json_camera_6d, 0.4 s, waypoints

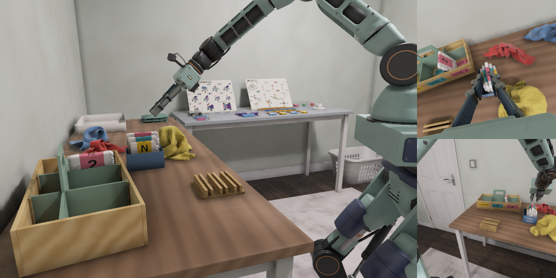R -178 -101 983, -67 74 -3, -29 -23 93, 20. Base. Camera 328, -2 -97 -24
{"arm": {"position": [-0.178, -0.101, 0.983], "rotation": [-0.679, -0.636, -0.366, -0.290, -0.226, 0.930], "gripper": 0.020}, "base": [0.000, 0.000, 0.000]}

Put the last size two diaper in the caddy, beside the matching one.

{"arm": {"position": [-0.216, -0.059, 0.982], "rotation": [-0.681, -0.638, -0.361, -0.282, -0.227, 0.932], "gripper": 0.025}, "base": [0.000, 0.000, 0.000]}
